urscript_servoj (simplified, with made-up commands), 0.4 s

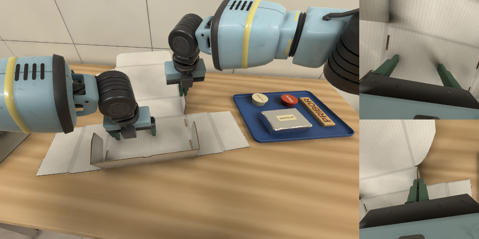R joints 139 17 -110 72 94 -71 56, 675 -106 883, 31 -2 -95, -2 -100 2, 3. L joints 135 20 -109 98 81 -69 79, 571 63 817, 31 -1 -95, -2 -100 0, 100. Torso joints 306. Base. Head -10 45. Camera 224 -15 1209, 70 -12 -71, -17 -98 0
right: servoj([2.4338, 0.2913, -1.9168, 1.2553, 1.6393, -1.2397, 0.9690])
right: rq_move(249)
left: servoj([2.3626, 0.3560, -1.9075, 1.7049, 1.4101, -1.2084, 1.3772])
left: rq_move(24)
set_torso([0.306])
set_base([0.000, 0.000, 0.0000])
set_head([-0.1756, 0.7853])

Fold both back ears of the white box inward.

right: servoj([2.5244, 0.4057, -1.9742, 1.6439, 1.4903, -1.1617, 1.2700])
right: rq_move(245)
left: servoj([2.3462, 0.3555, -1.9159, 1.6969, 1.3997, -1.1928, 1.3819])
